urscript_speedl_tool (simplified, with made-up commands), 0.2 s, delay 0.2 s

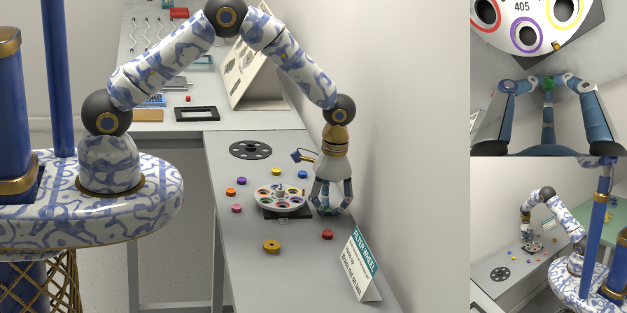R 252 800 1370, 0 100 -1, 82 1 57, 20, tips 0 -18 146, 15 9 147, -16 9 147. Base. Camera 817, 2 44 90, 100 -4 0

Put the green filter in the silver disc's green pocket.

speedl(in_tool([0.022, -0.024, -0.115, 0.00, 0.00, -0.18]), a=5)
rq_move(246)
set_thumb([0.000, 0.000, 0.000])
set_index([0.000, 0.000, 0.000])
set_middle([0.000, 0.000, 0.000])
set_base([0.000, 0.000, 0.00])
